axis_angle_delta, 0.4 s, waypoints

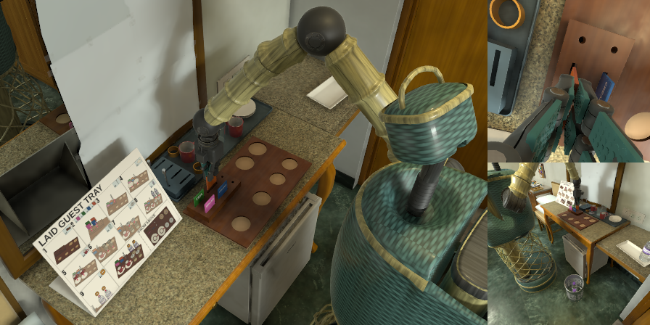R 708 -5 876, -1 0 -100, -99 -12 1, 4. Base. Camera -113 799 2178, 44 -52 -74, -76 -65 0

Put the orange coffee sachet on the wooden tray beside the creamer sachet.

position: 0.0 0.0 -0.9; gripper: 0.0
base: 0.0 0.0 0.0
